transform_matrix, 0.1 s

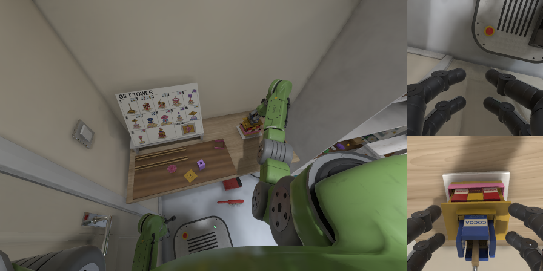R 577 -479 1015, 19 -3 -98, 2 100 -3, 74, tips 18 -45 147, 18 45 147, -18 44 146, -18 -45 146. L 196 190 691, 0 0 -100, -98 -20 0, 21, tips 18 18 146, 18 -18 147, -18 -18 147, -18 18 147. Base. Head -14 53. Camera 104 -19 1621, 58 -14 -80, -24 -97 0
right matrix: -0.981 0.024 0.194 0.577 0.018 0.999 -0.033 -0.479 -0.195 -0.029 -0.980 1.015; gripper: 0.074; thumb: 0.018 -0.045 0.147; index: 0.018 0.045 0.147; middle: -0.018 0.044 0.146; ring: -0.018 -0.045 0.146
left matrix: 0.197 -0.980 0.001 0.196 -0.980 -0.197 0.004 0.190 -0.004 -0.002 -1.000 0.691; gripper: 0.021; thumb: 0.018 0.018 0.146; index: 0.018 -0.018 0.147; middle: -0.018 -0.018 0.147; ring: -0.018 0.018 0.147
base: 0.000 0.000 0.000
head: -0.242 0.930

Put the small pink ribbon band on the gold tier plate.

right matrix: -0.984 0.041 0.176 0.574 0.036 0.999 -0.031 -0.461 -0.177 -0.024 -0.984 1.040; ring: -0.018 -0.044 0.147
left matrix: 0.197 -0.980 0.001 0.195 -0.980 -0.197 0.003 0.190 -0.002 -0.002 -1.000 0.691
